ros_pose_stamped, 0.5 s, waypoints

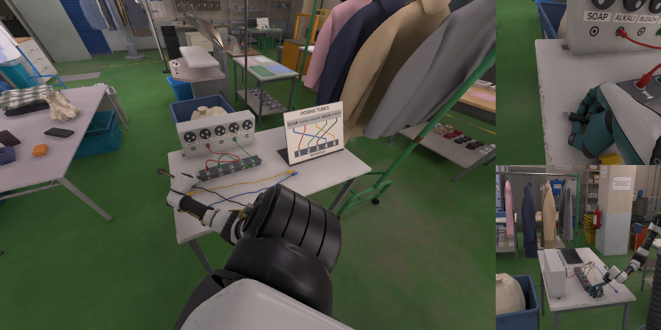R 546 -443 817, 44 12 -89, 16 -99 -5, 4, tips 18 32 106, 19 60 108, 6 43 74, -10 40 66, -21 39 60. Base. Head -67 45. Camera 26 -79 1514, 27 -65 -71, -92 -39 1
pose: {position: {x: 0.5456, y: -0.4434, z: 0.8170}, orientation: {x: -0.969, y: -0.074, z: -0.230, w: 0.042}}
gripper: {position: 0.0042}
thumb: {thumb_x: 0.0176, thumb_y: 0.0322, thumb_z: 0.1065}
index: {index_x: 0.0187, index_y: 0.0596, index_z: 0.1079}
middle: {middle_x: 0.0061, middle_y: 0.0433, middle_z: 0.0740}
ring: {ring_x: -0.0097, ring_y: 0.0403, ring_z: 0.0661}
little: {little_x: -0.0215, little_y: 0.0389, little_z: 0.0598}
base: {forward: 0.0000, left: 0.0000, turn_left: 0.000}
head: {pan: -1.169, tilt: 0.780}

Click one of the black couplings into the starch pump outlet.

pose: {position: {x: 0.5447, y: -0.4421, z: 0.8222}, orientation: {x: -0.970, y: -0.074, z: -0.228, w: 0.044}}
gripper: {position: 0.0000}
thumb: {thumb_x: 0.0207, thumb_y: 0.0558, thumb_z: 0.0922}
index: {index_x: 0.0226, index_y: 0.0389, index_z: 0.0948}
middle: {middle_x: 0.0062, middle_y: 0.0435, middle_z: 0.0680}
ring: {ring_x: -0.0097, ring_y: 0.0404, ring_z: 0.0614}
little: {little_x: -0.0200, little_y: 0.0391, little_z: 0.0552}
base: {forward: 0.0000, left: 0.0001, turn_left: 0.000}
